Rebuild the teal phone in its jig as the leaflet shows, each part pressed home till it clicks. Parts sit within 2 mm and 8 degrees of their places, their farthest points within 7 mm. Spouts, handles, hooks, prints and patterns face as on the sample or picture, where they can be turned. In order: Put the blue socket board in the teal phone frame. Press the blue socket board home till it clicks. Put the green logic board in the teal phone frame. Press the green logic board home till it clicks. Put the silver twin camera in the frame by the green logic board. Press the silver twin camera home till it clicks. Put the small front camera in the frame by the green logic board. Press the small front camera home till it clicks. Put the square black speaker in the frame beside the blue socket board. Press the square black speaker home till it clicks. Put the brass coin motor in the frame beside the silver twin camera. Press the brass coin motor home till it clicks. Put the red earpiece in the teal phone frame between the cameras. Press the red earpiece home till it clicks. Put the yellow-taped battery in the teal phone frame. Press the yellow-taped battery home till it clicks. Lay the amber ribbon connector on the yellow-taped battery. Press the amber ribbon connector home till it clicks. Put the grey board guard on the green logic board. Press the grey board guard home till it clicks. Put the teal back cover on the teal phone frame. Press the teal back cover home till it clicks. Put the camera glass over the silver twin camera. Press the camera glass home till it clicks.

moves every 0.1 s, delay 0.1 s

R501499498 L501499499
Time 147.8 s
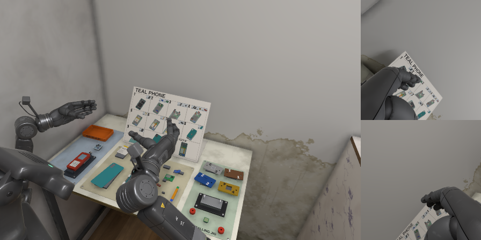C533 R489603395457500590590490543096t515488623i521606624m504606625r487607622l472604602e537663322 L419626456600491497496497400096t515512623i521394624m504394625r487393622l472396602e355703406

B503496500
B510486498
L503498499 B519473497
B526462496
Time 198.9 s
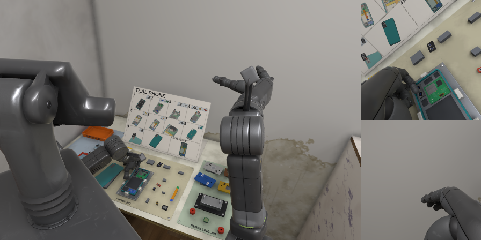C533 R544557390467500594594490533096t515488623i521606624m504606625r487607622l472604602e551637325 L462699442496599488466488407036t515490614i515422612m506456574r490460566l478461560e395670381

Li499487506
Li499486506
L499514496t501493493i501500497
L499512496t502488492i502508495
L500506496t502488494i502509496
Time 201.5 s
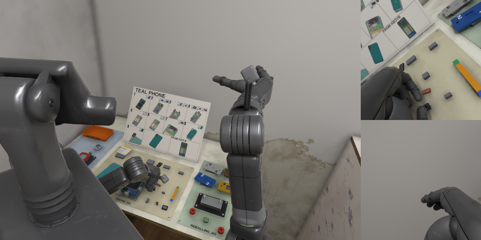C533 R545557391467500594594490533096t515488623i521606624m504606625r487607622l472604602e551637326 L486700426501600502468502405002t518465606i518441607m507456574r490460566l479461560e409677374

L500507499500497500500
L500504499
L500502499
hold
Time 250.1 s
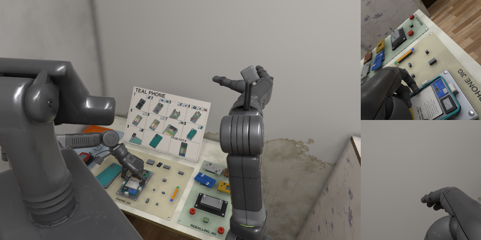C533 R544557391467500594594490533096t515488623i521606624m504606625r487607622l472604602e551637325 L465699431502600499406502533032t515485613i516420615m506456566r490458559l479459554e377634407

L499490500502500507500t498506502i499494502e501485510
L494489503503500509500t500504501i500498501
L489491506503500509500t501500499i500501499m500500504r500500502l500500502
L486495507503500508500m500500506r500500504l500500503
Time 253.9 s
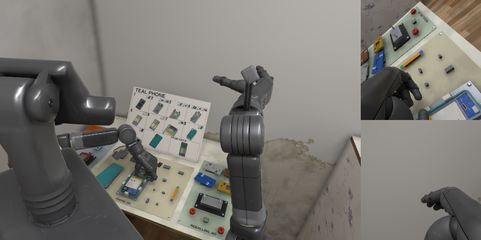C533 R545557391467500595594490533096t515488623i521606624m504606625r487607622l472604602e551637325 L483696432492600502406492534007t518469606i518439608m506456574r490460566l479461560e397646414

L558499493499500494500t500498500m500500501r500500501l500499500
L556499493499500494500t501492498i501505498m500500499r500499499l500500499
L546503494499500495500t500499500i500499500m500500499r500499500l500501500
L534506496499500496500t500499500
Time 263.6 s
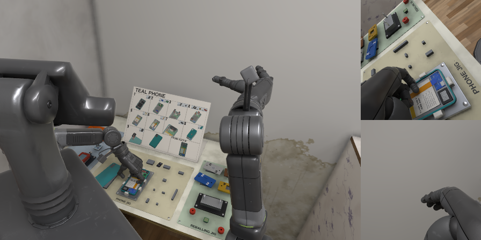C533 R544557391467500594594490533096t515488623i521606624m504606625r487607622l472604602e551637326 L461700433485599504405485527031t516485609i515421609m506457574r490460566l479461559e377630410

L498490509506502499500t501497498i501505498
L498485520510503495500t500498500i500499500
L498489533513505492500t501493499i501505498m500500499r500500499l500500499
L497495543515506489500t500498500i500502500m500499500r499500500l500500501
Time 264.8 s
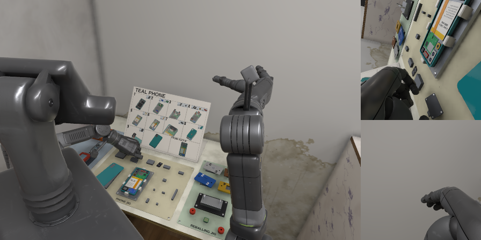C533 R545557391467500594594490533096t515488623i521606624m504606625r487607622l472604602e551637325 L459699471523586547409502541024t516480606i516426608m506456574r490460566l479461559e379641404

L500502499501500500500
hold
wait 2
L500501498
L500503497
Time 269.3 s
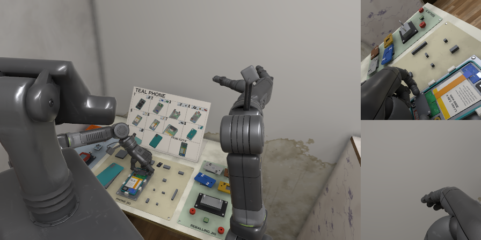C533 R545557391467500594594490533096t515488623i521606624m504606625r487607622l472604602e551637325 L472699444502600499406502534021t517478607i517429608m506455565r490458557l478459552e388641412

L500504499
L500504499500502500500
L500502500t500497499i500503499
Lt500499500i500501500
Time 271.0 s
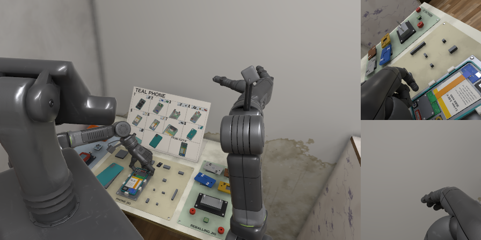C533 R545557391467500594594490533096t515488623i521606624m504606625r487607622l472604602e551637325 L472697445496600502407496536045t513495616i515416615m506456572r490459561l478460556e389638414

L485494505503500508500t502494498i500501500r500500502l501500502
L486497505502500507500r500500502
L489499504502500505500r500500502l501500502
L493500502501500503500
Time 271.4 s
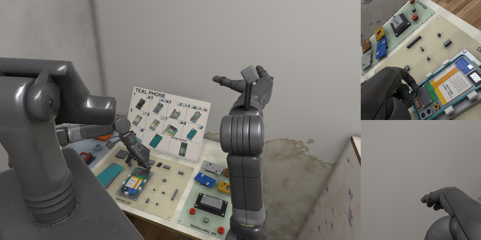C533 R545557391467500594594490533096t515488623i521606624m504606625r487607622l472604602e551637325 L466695447487599505408486536039t515490614i515416615m506457574r490459564l478460558e387635415

L497499500501500502500r500501501
Lr500501501l500501501
hold
L500499499
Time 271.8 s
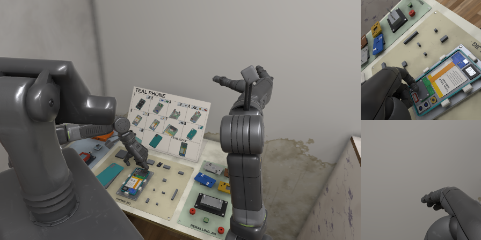C533 R545557391467500594594490533096t515488623i521606624m504606625r487607622l472604602e551637325 L464696448484598506408483536038t515490614i515417615m506457574r490460565l479460559e387634415

hold
L500501499
L501504499
L501507499
L501507499
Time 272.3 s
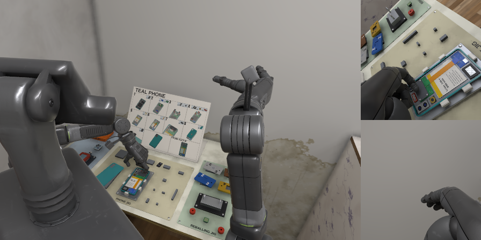C533 R545557391467500594594490533096t515488623i521606624m504606625r487607622l472604602e551637325 L464697448484598506408483536038t515490614i515417615m506457574r490460566l478461560e388635415

L501507499
L500509499
L499511499
L498513499i499497502
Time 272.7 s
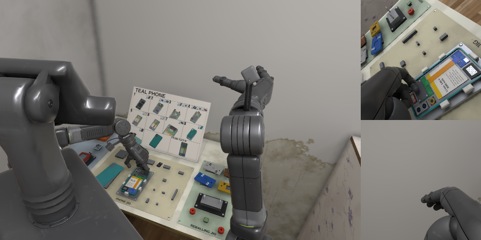C533 R545557391467500594594490533096t515488623i521606624m504606625r487607622l472604602e551637325 L465699447486599507408484536036t515490614i516420613m506457574r490460566l478461560e388636415

L498515500i499495503
L497515500
Li498492505
Li498490506
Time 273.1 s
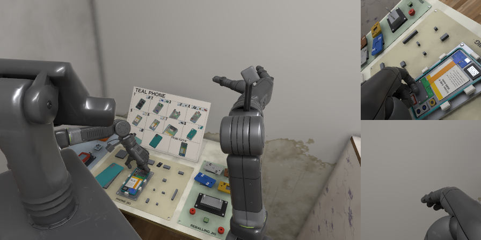C533 R544557390467500594594490533096t515488623i521606624m504606625r487607622l472604602e551637326 L466699447487599506408486536035t515490614i516422611m506457574r490460566l478461560e388637414

Li498489506
Li498487506
Li498486506
Lt501501502i498483508
L496511500
L495508499t500501502
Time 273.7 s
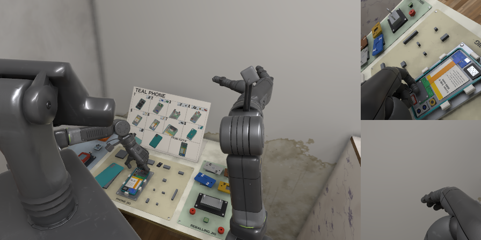C533 R544557390467500594594490533096t515488623i521606624m504606625r487607622l472604602e551637326 L466699447488599506408486536036t515490615i516422614m506457574r490460566l478461560e388637414

L492502499500501503500
L486496497499503501500i498484503
L471495494498505498500i499486501
L458495490498506497500e468456495
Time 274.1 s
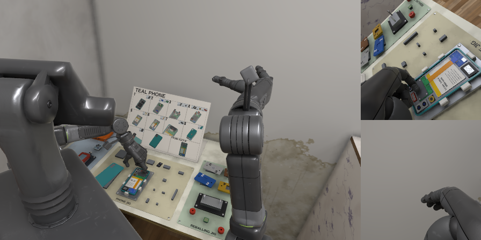C533 R544557391467500594594490533096t515488623i521606624m504606625r487607622l472604602e551637326 L463697448488599506408487537042t515491617i514412620m506457574r490460566l478461560e386634414

L456495490498506496500i500499499
L462496491498505496500i501508499e478473490
L466498492498504496500i501510498e480500480
L466499493498504496500i501509499e481514475
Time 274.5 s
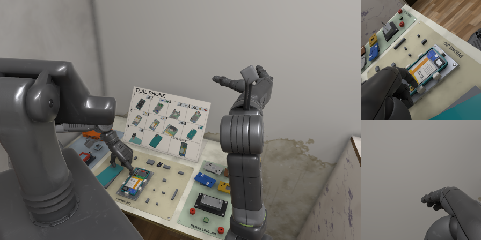C533 R544557391467500594594490533096t515488623i521606624m504606625r487607622l472604602e551637326 L448695445494600503411493545045t515491617i514406619m506457574r490460566l478461560e375620412

L466499493498504497500
L474499495498503498500i500502500
L483499496
L492499498
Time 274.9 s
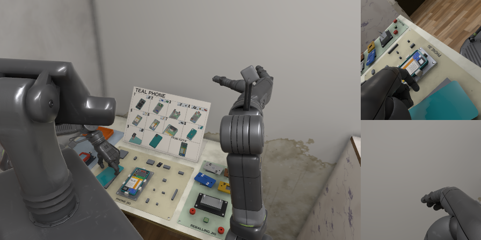C533 R544557391467500594594490533096t515488623i521606624m504606625r487607622l472604602e551637326 L434695442500600501413499549040t515491617i515415618m506457574r490460566l478461560e367625401

hold
hold
L501499499500500500500
hold
L501500499
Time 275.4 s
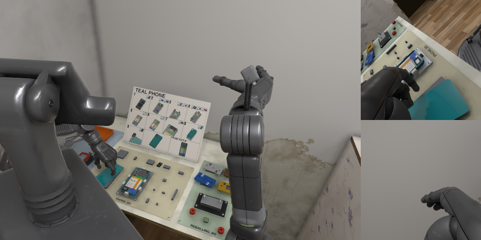C533 R545557391467500594594490533096t515488623i521606624m504606625r487607622l472604602e551637326 L433695442500600500413500550040t515491617i515415618m506457574r490460566l478461560e367625401

L501502500
L501505500
L501509500
L501511499
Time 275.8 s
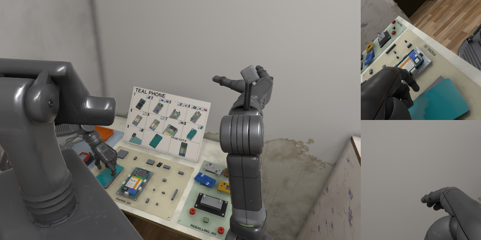C533 R544557391467500594594490533096t515488623i521606624m504606625r487607622l472604602e551637326 L433698442500600500413500550040t515491617i515415618m506457574r490460566l478461560e367626401

L501510499
L501507499
L500505500
hold
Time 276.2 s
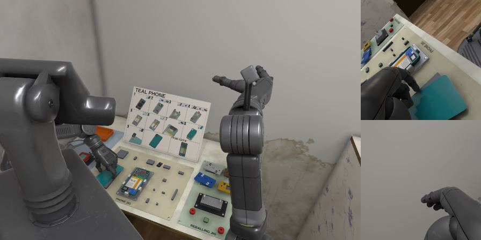C533 R544557391467500594594490533096t515488623i521606624m504606625r487607622l472604602e551637326 L433701442500600500413500550040t515491617i515415618m506457574r490460566l478461560e368627402

hold
hold
L501503499t500499498i500502498
L501505499t500496493i500505493
L500505499t501496493i501505493
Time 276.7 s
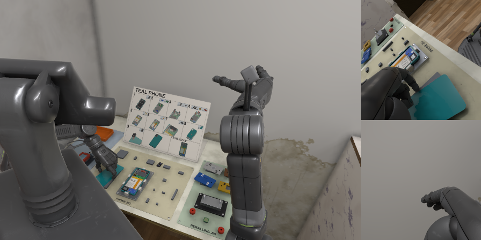C533 R544557391467500594594490533096t515488623i521606624m504606625r487607622l472604602e551637326 L433701442500600500413500550040t515491616i515415617m506457574r490460566l478461560e368627402

Lt501495493i501506493
Lt500498501i501504501
Lt499496502i501508502m500500498r500500498l501499498
Lt498496503m500500497r500500497
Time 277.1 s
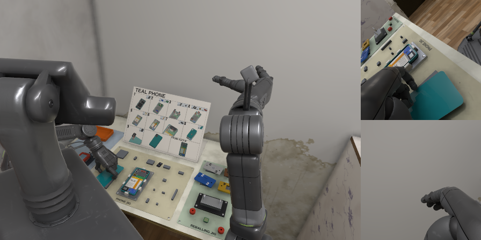C533 R544557391467500594594490533096t515488623i521606624m504606625r487607622l472604602e551637326 L433703442500600500413500549038t516489611i515415611m506457574r490460566l478461560e369628402

Lt499494499i501508499m500500497l501500497
Lm500500497r500500497l501500497
L500500500
L500498500m500500497r500500497l500500498
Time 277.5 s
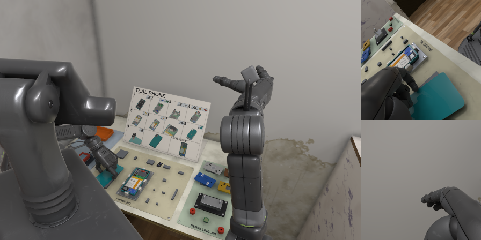C533 R545557391467500594594490533096t515488623i521606624m504606625r487607622l472604602e551637326 L433702442500600500413500549037t516489612i515416612m506457570r490460562l479461556e369628402

L500494499m500500497r500500497l500500498
L501488499e498492501
L504484498m500500497r500499498l500499498
L510481497500498500500
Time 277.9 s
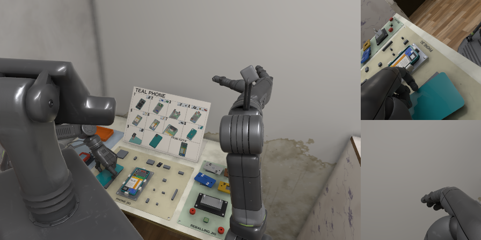C533 R544557391467500594594490533096t515488623i521606624m504606625r487607622l472604602e551637325 L433700442500600500413499550037t516489612i515416612m506457567r490460559l479460554e368626402

L521484493500496500500
L532489491500494500500m500499499r500499499l500499499
L540495488500494500500e509494514
L543499488500494500500e512491518
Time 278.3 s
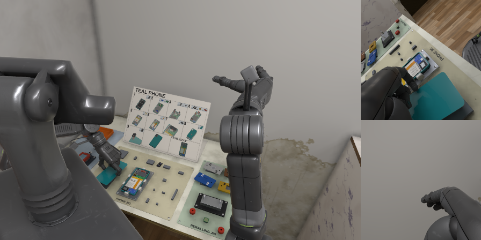C533 R544557391467500594594490533096t515488623i521606624m504606625r487607622l472604602e551637325 L442695440499600500410499544038t516489612i515416612m506456565r490459558l478459553e369624405

L542500488500494500500
L540500489500494500500
L535500490500495499500
L529500492500496499500
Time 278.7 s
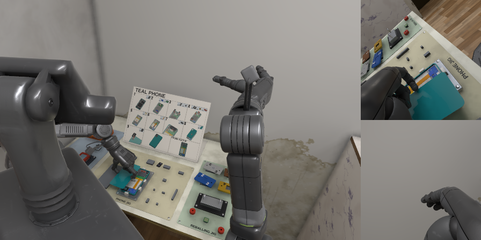C533 R545557391467500595594490533096t515488623i521606624m504606625r487607622l472604602e551637325 L456695436499600500408499538038t516488612i515416612m506456565r490459558l478459552e374622410

L520500493
L513500495
L507500497
hold
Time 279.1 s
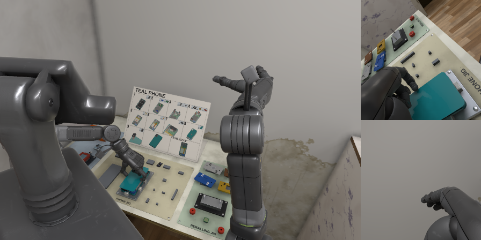C533 R545557391467500594594490533096t515488623i521606624m504606625r487607622l472604602e551637325 L465696433499600500406499535038t516488612i515416612m506456565r490459558l478459552e378627411

L501499499
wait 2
L500501499
L500503500
L499505500
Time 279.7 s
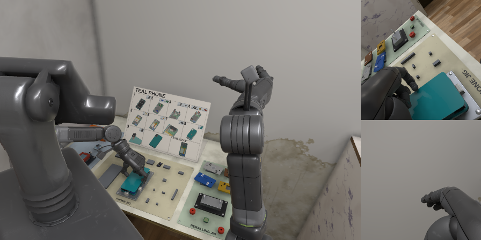C533 R545557391467500594594490533096t515488623i521606624m504606625r487607622l472604602e551637325 L466696433500600500406500535038t516488612i515416612m506456565r490459558l478459552e378628411

L500504500t498494498r499499500
L500504499501501500500
L500503499
L500502499t501498500
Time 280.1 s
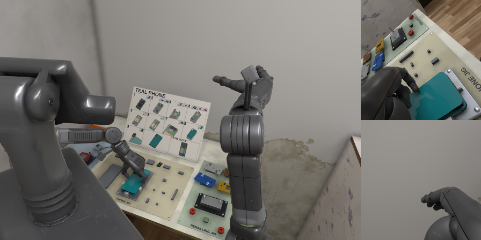C533 R545557391467500594594490533096t515488623i521606624m504606625r487607622l472604602e551637325 L466698433500600500407499536029t514484610i516423611m506456565r490458558l478459552e378630411

L500501499
Lt502500497i500501497m500501510r501502509l501502507
Lt501500496
Lr500501507
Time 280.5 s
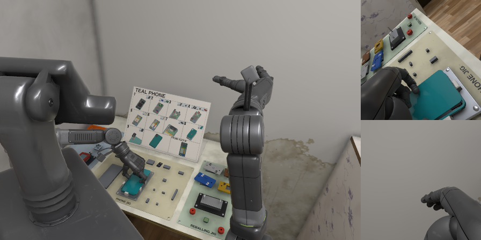C533 R545557391467500594594490533096t515488623i521606624m504606625r487607622l472604602e551637325 L466699433500600501407499536027t515483610i516424610m506456566r490459559l478459553e379630411

Lt500498498i500503499l500500502
Lt500501500i500498500
Lt499507507i499492507
L500498500t499512513i499489512
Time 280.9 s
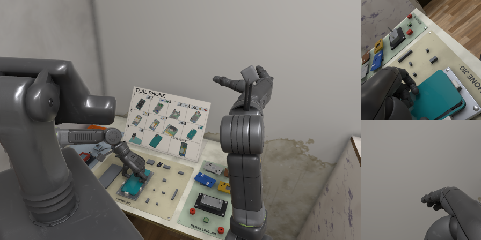C533 R545557391467500594594490533096t515488623i521606624m504606625r487607622l472604602e551637325 L466699433500600501407499536029t516484608i516423610m506457574r490460566l478461559e379630411

hold
Li499492507
Lt498501502i498488505
Lt500500501i499486504
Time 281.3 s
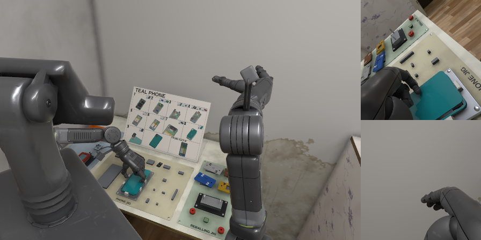C533 R544557391467500594594490533096t515488623i521606624m504606625r487607622l472604602e551637325 L466697433501600500407501536039t515494619i516422618m506457574r490460566l478461559e378629411

Li498483504
L501505499t501500500i498481503
L501504499500500502500i498480502
L502501498t500503503i498476503
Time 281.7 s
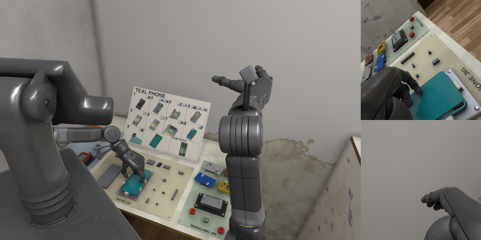C533 R544557391467500594594490533096t515488623i521606624m504606625r487607622l472604602e551637325 L465696433501600500407501536040t515493620i516420622m506457574r490460566l478461559e378629411

L504496498t501506504i499476501
L510493496t501506504i500482500
L521491495t501504502i501500501
L526495493i500509502
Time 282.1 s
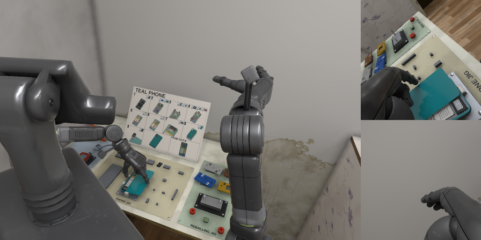C533 R545557391467500595594490533096t515488623i521606624m504606625r487607622l472604602e551637325 L469694432500600500407499536059t516500624i515395624m506457574r490460566l478461559e380630412

L526499493t499501500i500510502
L520500495
L513501496
L507500497i500501500
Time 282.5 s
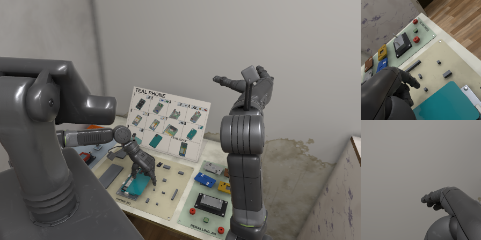C533 R545557391467500595594490533096t515488623i521606624m504606625r487607622l472604602e551637325 L477695430499600500407499536055t515501624i515405626m506457574r490460566l478461559e386636413

hold
hold
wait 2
L500502499
L500505499
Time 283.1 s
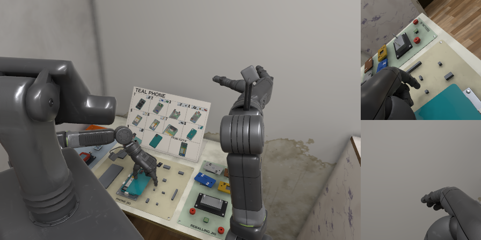C533 R545557391467500594594490533096t515488623i521606624m504606625r487607622l472604602e551637325 L478695430499600500407499536055t515501624i515406626m506457574r490460566l478461559e386637413

L500507499
L500507499
L500508499
L499511499
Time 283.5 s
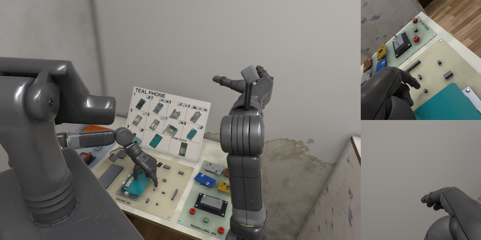C533 R545557391467500594594490533096t515488623i521606624m504606625r487607622l472604602e551637325 L478697430499600501407499536056t515502624i515406626m506457574r490460566l478461559e387638413

L499513499t500498501
L498516499t500497501
L498516499t500496501
L497517500t500494501
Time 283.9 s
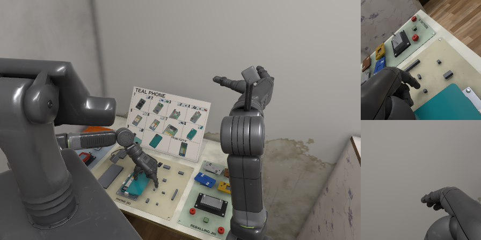C533 R545557390467500595594490533096t515488623i521606624m504606625r487607622l472604602e551637325 L479697430497600502407497535059t515505624i515406626m506457574r490460566l478461559e388639413

hold
Lt500492501
hold
Lt500491502
